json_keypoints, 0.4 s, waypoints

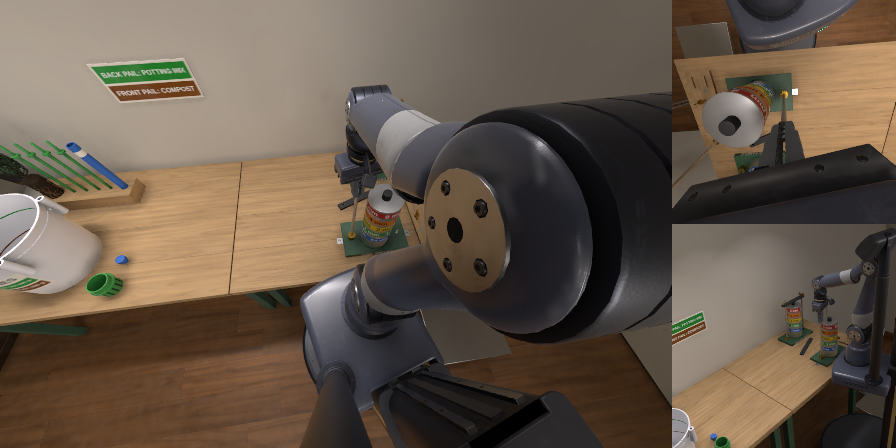R 309 -60 1095, 0 0 -100, 4 100 0, 7. Base. Head -23 61. Camera 1 128 1555, 45 -19 -87, -38 -92 0
{"arm": {"points": [308.3, -60.2, 1214.9, 307.9, -73.6, 1094.8, 309.1, -46.6, 1094.9]}, "base": [0.0, 0.0, 0.000], "head": [-0.394, 1.059]}

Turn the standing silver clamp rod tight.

{"arm": {"points": [306.9, -60.7, 1213.7, 324.5, -77.8, 1093.7, 289.6, -43.4, 1093.7]}, "base": [0.1, 0.0, 0.000]}
